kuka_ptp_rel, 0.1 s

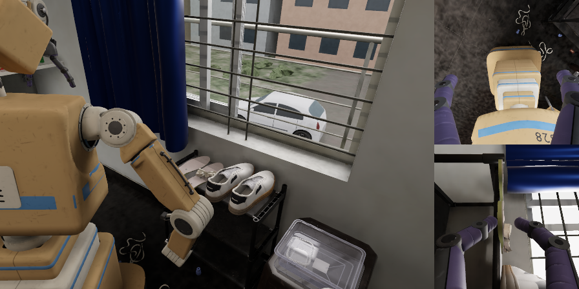R joints -17 42 -48 75 70 31 61, 312 -407 545, 99 11 4, -3 -4 100, 21, tips 0 -20 146, 0 18 147. L joints 166 -13 -141 72 -32 81 -81, 405 55 962, 0 0 -100, 0 -100 0, 126, tips 0 75 146, 0 -74 147. Torso joints 248. Base. Camera -588 -486 1268, 87 -5 -48, -4 -100 3

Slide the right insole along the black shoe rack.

R: PTP_REL {A1 -2.08, A2 4.52, A3 -0.25, A4 7.28, A5 -1.03, A6 -4.53, A7 0.02}
R: GRIP(25.9)
